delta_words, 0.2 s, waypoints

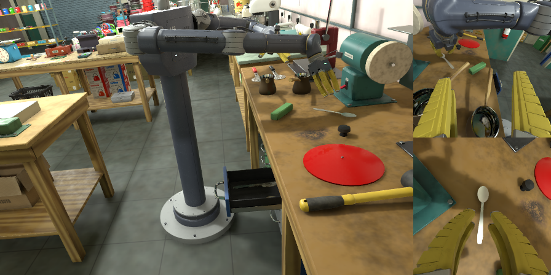R 492 470 1182, 28 82 -50, -74 -15 -66, 30. L 307 354 1468, -12 30 -95, -95 -32 2, 110. Camera 885, -6 46 88, 99 12 0

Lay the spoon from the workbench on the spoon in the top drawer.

R left 7 down 10 near 11 close 1 L right 0
